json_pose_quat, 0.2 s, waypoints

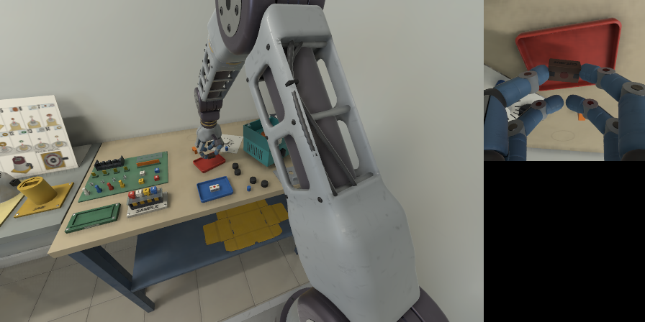R 953 91 57, 22 6 -97, -24 97 0, 30, tips 18 -22 146, 18 23 146, -18 9 142, -18 -9 142. Base. Head -19 39. Camera 321 162 503, 74 -26 -63, -33 -94 0
{"arm": {"position": [0.953, 0.091, 0.057], "rotation": [0.115, -0.120, 0.986, 0.015], "gripper": 0.030, "thumb": [0.018, -0.022, 0.146], "index": [0.018, 0.023, 0.146], "middle": [-0.018, 0.009, 0.142], "ring": [-0.018, -0.009, 0.142]}, "base": [0.000, 0.000, 0.000], "head": [-0.334, 0.677]}

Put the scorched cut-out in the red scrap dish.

{"arm": {"position": [0.949, 0.096, 0.044], "rotation": [0.112, -0.124, 0.986, 0.021], "gripper": 0.015, "thumb": [0.018, -0.012, 0.143], "index": [0.018, 0.009, 0.142], "ring": [-0.018, -0.008, 0.142]}}
